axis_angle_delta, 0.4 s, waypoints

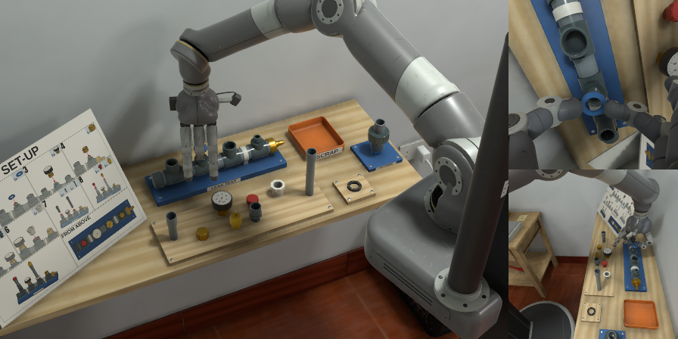R 736 112 93, -3 2 -100, -80 59 3, 24, tips 0 -24 158, 30 98 175, 0 23 160, -30 95 176. Base. Camera -484 941 1395, 56 -46 -68, -64 -77 -1

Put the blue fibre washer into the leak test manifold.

position: -0.1 0.0 -0.7; rotation: -0.93 -0.24 -0.27 0.7; gripper: 0.9; thumb: 0.0 0.3 -0.1; index: 0.0 0.0 0.0; middle: 0.0 -0.5 -0.2; ring: 0.0 0.0 0.0
base: 0.0 0.0 0.0
